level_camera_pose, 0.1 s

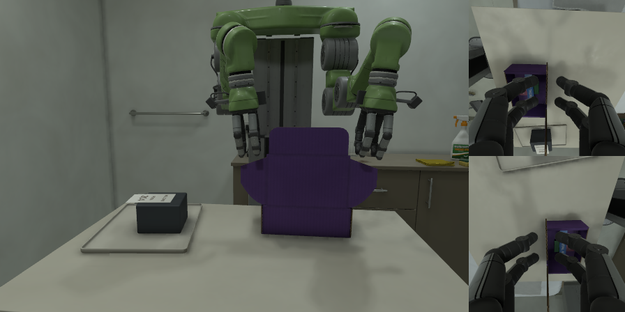R 36 125 824, 12 99 -1, 13 -1 99, 25, tips 18 -21 147, 18 20 147, -18 21 146, -18 -21 147. L 313 124 788, -12 99 1, -13 -1 -99, 26, tips 18 21 147, 18 -21 147, -18 -21 147, -18 21 147. Base. Camera 341, 0 17 99, 100 0 0
R509531456512599499513499599025t500500500i500500500m500500500r500500500 L578531447488599501487499401026t500500500i500500500m500500500r500500500 B500500500

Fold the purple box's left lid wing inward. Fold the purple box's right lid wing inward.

R509532456512599499513499599025 L578532447488599501487499401026t500500499
